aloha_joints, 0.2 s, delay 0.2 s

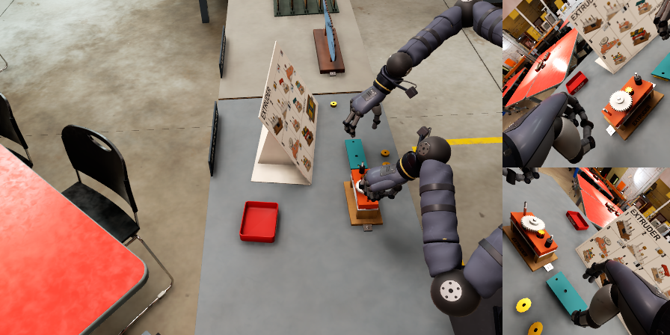R joints 79 63 -94 117 61 -46 30, 503 -198 958, 1 0 -100, 83 56 0, 64, tips 15 7 124, 24 86 126, 6 86 125, -10 40 66, -22 39 60. L joints 44 34 -56 133 25 -105 66, 442 105 980, 0 0 -100, -100 1 0, 3, tips 18 -34 106, 18 -59 108, 6 -44 67, -10 -40 59, -21 -39 53. Torso joints 742. Base. Camera 488 973 1923, 23 -68 -70, -96 -25 -7
[0.761, 0.595, -0.974, 2.316, 0.438, -1.834, 1.147, 0.03, 0.018, -0.034, 0.106, 0.018, -0.059, 0.108, 0.006, -0.044, 0.067, -0.010, -0.040, 0.059, -0.021, -0.039, 0.053, 1.387, 1.095, -1.649, 2.048, 1.064, -0.810, 0.528, 0.67, 0.015, 0.007, 0.124, 0.024, 0.086, 0.126, 0.006, 0.086, 0.125, -0.010, 0.040, 0.066, -0.022, 0.039, 0.060, 0.742, 0.000, 0.000, 0.000]

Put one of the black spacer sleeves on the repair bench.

[0.536, 0.794, -1.030, 2.320, 0.279, -1.553, 1.169, 0.00, 0.018, -0.040, 0.102, 0.020, -0.050, 0.104, 0.006, -0.044, 0.064, -0.010, -0.041, 0.058, -0.021, -0.040, 0.052, 1.385, 1.093, -1.648, 2.046, 1.063, -0.811, 0.532, 0.67, 0.015, 0.007, 0.124, 0.024, 0.086, 0.126, 0.006, 0.086, 0.125, -0.010, 0.040, 0.066, -0.022, 0.039, 0.060, 0.742, 0.000, 0.000, 0.000]
